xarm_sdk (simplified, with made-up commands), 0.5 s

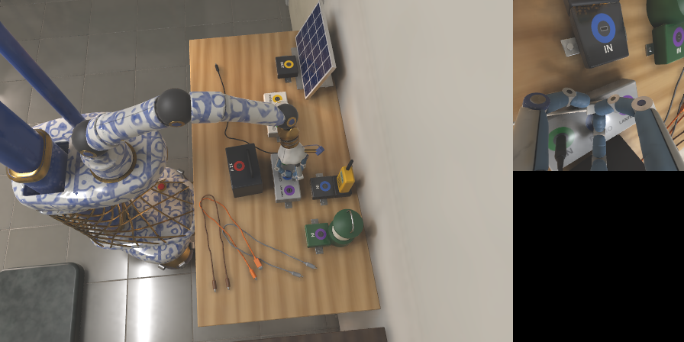R 671 -109 841, 13 -41 -90, -72 -67 20, 12, tips 0 -22 133, 2 1 129, -14 10 132. Base. Camera 519 -565 2034, 2 38 -93, 100 -10 -2
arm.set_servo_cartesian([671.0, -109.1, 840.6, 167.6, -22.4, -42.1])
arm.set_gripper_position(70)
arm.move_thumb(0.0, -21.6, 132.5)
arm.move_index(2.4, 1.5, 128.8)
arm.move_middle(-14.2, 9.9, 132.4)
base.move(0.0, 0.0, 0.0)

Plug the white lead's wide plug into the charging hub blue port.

arm.set_servo_cartesian([669.1, -114.7, 843.2, 167.4, -22.6, -43.6])
arm.set_gripper_position(1)
arm.move_thumb(0.0, -17.2, 130.6)
arm.move_index(2.8, 2.8, 131.4)
arm.move_middle(-8.8, 4.7, 129.2)
base.move(0.0, -0.1, 0.0)
